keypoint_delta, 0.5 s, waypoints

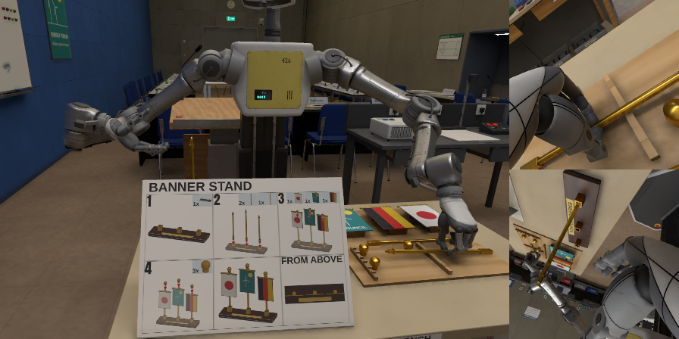R -298 216 1041, 94 -33 -9, 34 93 16, 104, tips 9 -10 133, 25 112 135, 7 113 135, -11 113 131. L 525 490 826, -7 100 -1, -15 0 99, 0, tips 18 -41 121, 19 -60 123, 7 -47 77, -11 -44 69. Base. Camera 509, 1 31 95, 100 -2 0

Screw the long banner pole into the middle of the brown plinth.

R499500499501501501501501500 L500486500t503477488i505522486m500500494r500499494 B500500500
